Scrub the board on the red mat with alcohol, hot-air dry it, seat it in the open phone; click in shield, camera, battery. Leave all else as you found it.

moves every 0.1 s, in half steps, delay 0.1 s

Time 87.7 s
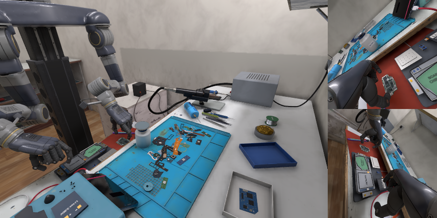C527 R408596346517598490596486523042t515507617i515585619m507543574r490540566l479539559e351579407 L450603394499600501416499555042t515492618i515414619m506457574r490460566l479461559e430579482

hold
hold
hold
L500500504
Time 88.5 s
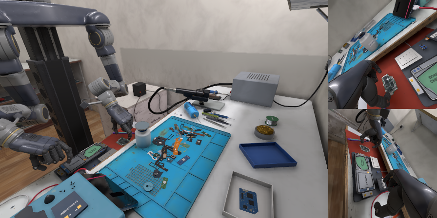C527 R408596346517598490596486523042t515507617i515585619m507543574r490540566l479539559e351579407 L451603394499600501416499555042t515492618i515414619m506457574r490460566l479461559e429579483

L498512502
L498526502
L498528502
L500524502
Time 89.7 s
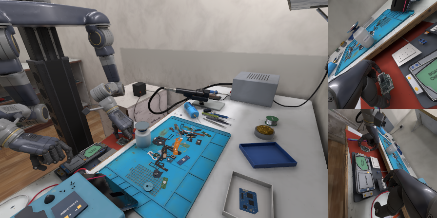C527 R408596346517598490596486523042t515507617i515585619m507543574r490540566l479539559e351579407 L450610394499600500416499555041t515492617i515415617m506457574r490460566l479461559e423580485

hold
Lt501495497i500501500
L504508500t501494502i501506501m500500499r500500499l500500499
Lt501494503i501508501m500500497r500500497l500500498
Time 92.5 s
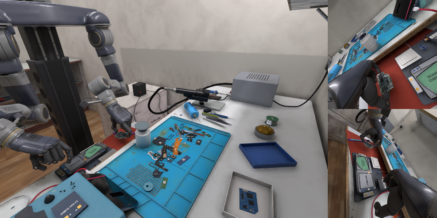C527 R408596346517598490596486523042t515507617i515585619m507543574r490540566l479539559e351579407 L450602394499600501416499555039t515490613i515418612m506456563r490458557l478459552e431579482

hold
hold
Lt499481496m500499499r500499499l500499499
hold
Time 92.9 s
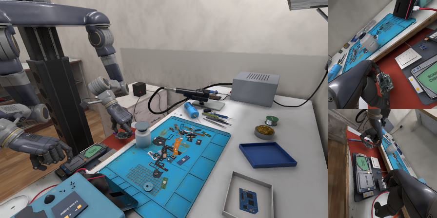C527 R408596346517598490596486523042t515507617i515585619m507543574r490540566l479539559e351579407 L450603394499600501416499555039t515490613i515418612m506456563r490458556l478459552e430579483

hold
L501474506498500498500
L504448514497500494500
L508424519495500492500
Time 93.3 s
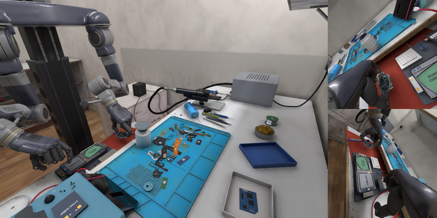C527 R408596346517598490596486523042t515507617i515585619m507543574r490540566l479539559e351579407 L451599395500600500416501555039t514490613i515418612m506455563r490457556l478458551e431579482

L513410523493502491500
L523410528497508488500
L536416532501512488500e542490493
L550424537502518486500e543488505
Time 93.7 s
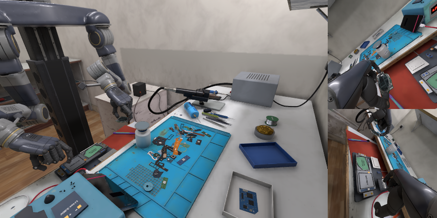C527 R408596346517598490596486523042t515507617i515585619m507543574r490540566l479539559e351579407 L457577401509599496420510559039t514490613i515418612m506455563r490457556l478458551e438577480

L561432540504524485500t502481496l501500500e542486514
L565436543504528485500e544484517
L567436543504528485500e548480519
L567434543506526485500e555474520
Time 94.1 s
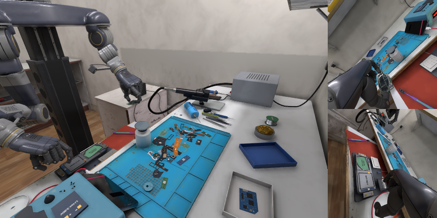C527 R408596346517598490596486523042t515507617i515585619m507543574r490540566l479539559e351579407 L469565409518598497433515572039t515490613i515418612m506455563r490457556l478458551e448574484

L569436541506526485500e555468522
L571444539504526485500e547470529
L573452538504526485500
L578466534507522487500
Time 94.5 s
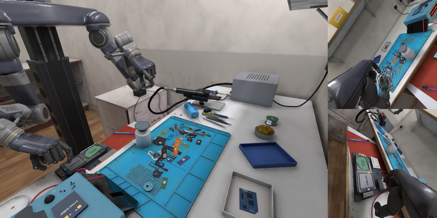C527 R408596346517598490596486523042t515507617i515585619m507543574r490540566l479539559e350579407 L488550419530595496453519586039t515490613i515418612m506455563r490457556l478458551e458567490

L586482529507518489500
L593496524507516489500
L597506524507514489500
L597512524509514489500
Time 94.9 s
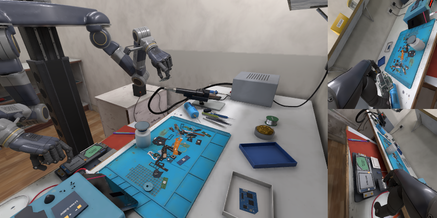C527 R408596346517598489596486523042t515507617i515585619m507543574r490540566l479539559e350579407 L506548424536593497464517592039t515490613i515418612m506455563r490457556l478458551e463563496

L597510522509514489500
L597510522507514491500
L597510522507516489500
L597510522507516489500e530466513
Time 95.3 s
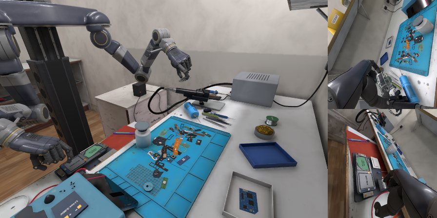C527 R408596346517598489596486523042t515507617i515585619m507543574r490540566l479539559e350579407 L529551429542591498476513596039t515490613i515418612m506455563r490457556l478458551e468557499

L597510522507514489500
L597510524507514489500
L597510522509516489500
L597510522509514489500
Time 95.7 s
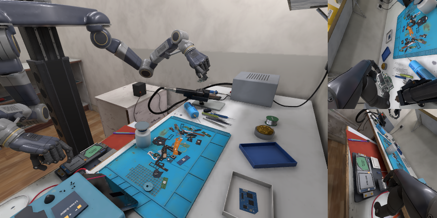C527 R408596346516598489596486523042t515507617i515585619m507543574r490540566l479539559e350579407 L554553435549587498490508599039t515490613i515418612m506455563r490457556l478458551e475548500

L595510520509514489500
L593512520507516489500
L584518517507516489500
L566530513507512491500
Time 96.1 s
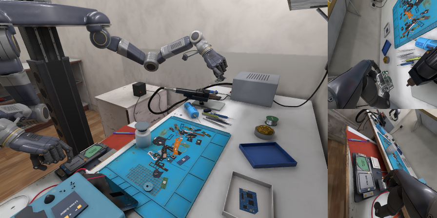C527 R408596346516598489596486523042t515507617i515585619m507543574r490540566l479539559e350579407 L573556439554584497500503600039t515490613i515418612m506455563r490457556l478458551e484537494

L543542509505508493500
L519558506
L500570502
L492570501
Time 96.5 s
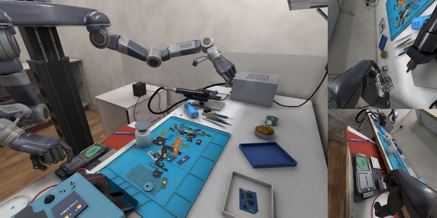C527 R408596346516598489596486523042t515507617i515585619m507543574r490540566l479539559e350579407 L582567441557582497505500600039t515490613i515418612m506455563r490457556l478458551e484536490

L490562501
L490552501
L492540499
L494520499
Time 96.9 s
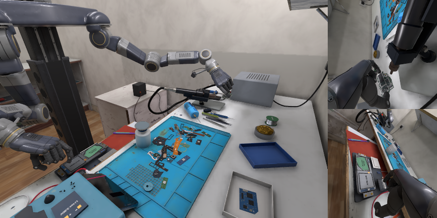C527 R408596346516598489596486523042t515507617i515585619m507543574r490540566l479539559e350579407 L580581442557582497505500600039t515490613i515418612m506455563r490457556l478458551e482542489

hold
hold
L496498500
hold
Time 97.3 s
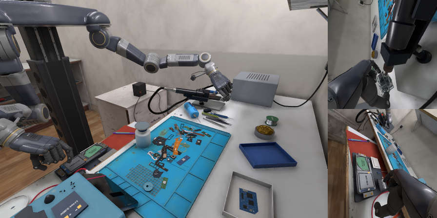C527 R408596346516598489596486523042t515507617i515585619m507543574r490540566l479539559e350579407 L580582441557582497505500600039t515490613i515418612m506455563r490457556l478458551e482542489

L498498498
L497498492
L497496488
L497498490
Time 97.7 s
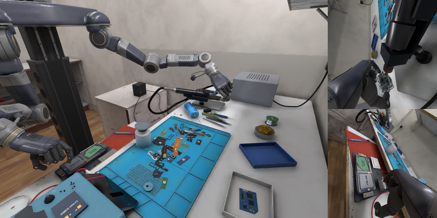C527 R408596346516598489596486523042t515507617i515585619m507543574r490540566l479539559e350579407 L580582440557582497505500600039t515490613i515418612m506455563r490457556l478458551e482542488

L497498492
L497498494
L497496494
hold
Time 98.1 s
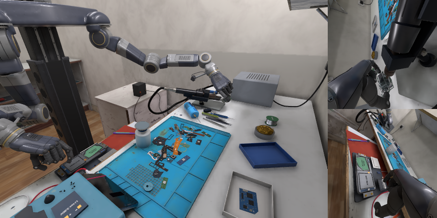C527 R408596346516598489596486523042t515507617i515585619m507543574r490540566l479539559e350579407 L580582439557582497505500600039t515490613i515418612m506455563r490457556l478458551e482542487

L498498496
hold
L498498498
hold
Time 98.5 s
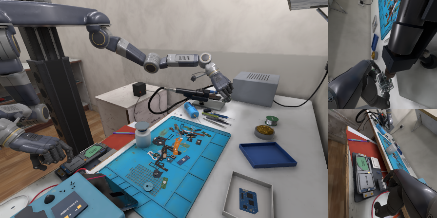C527 R408596346516598489596486523042t515507617i515585619m507543574r490540566l479539559e350579407 L580583438557582497505500600039t515490613i515418612m506455563r490457556l478458551e482542487

hold
hold
hold
hold
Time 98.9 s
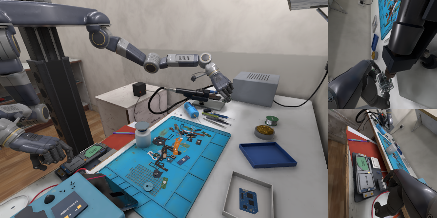C527 R408596346516598489596486523042t515507617i515585619m507543574r490540566l479539559e350579407 L580583438557582497505500600039t515490613i515418612m506455563r490457556l478458551e482542487

L496496502
hold
L498498504
L498498504
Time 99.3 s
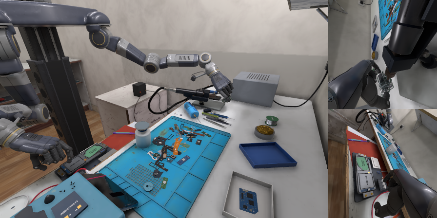C527 R408596346516598489596486523042t515507617i515585619m507543574r490540566l479539559e350579407 L580582438557582497505500600039t515490613i515418612m506455563r490457556l478458551e482542487

L498498504
L497498506
L497498506
L497498506
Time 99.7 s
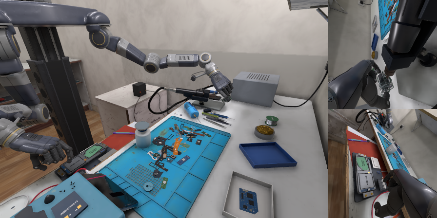C527 R408596346516598489596486523042t515507617i515585619m507543574r490540566l479539559e350579407 L580582440557582497505500600039t515490613i515418612m506455563r490457556l478458551e482542488

L498498504
L498498504e503494508
L497498506e503496508
L497496508
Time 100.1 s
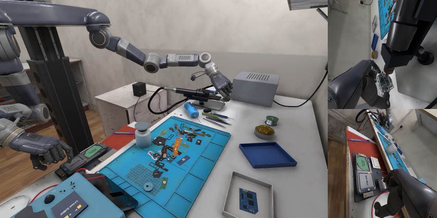C527 R408596346516598489596486523042t515507617i515585619m507543574r490540566l479539559e350579407 L580583441557582497505500600039t515490613i515418612m506455563r490457556l478458551e482542489

L499496506
L499498506
hold
L496498504
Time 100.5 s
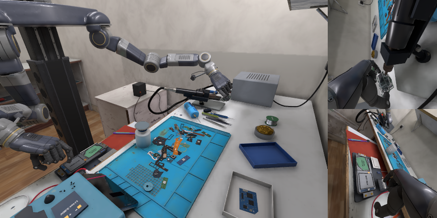C527 R408596346516598489596486523042t515507617i515585619m507543574r490540566l479539559e350579407 L580582442557582497505500600039t515490613i515418612m506455563r490457556l478458551e482542490

L496498504
L498498504
L498498502
hold
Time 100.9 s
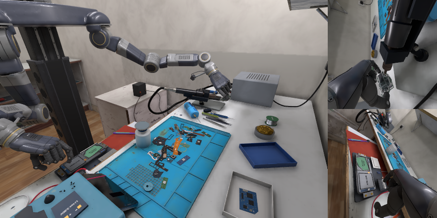C527 R408596346516598489596486523042t515507617i515585619m507543574r490540566l479539559e350579407 L580582443557582497505500600039t515490613i515418612m506455563r490457556l478458551e482542490

L496498502
hold
hold
hold
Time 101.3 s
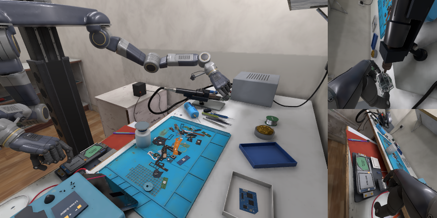C527 R408596346516598489596486523042t515507617i515585619m507543574r490540566l479539559e350579407 L580582443557582497505500600039t515490613i515418612m506455563r490457556l478458551e482542490

L498496498
L498496496
L498498496
L498498496
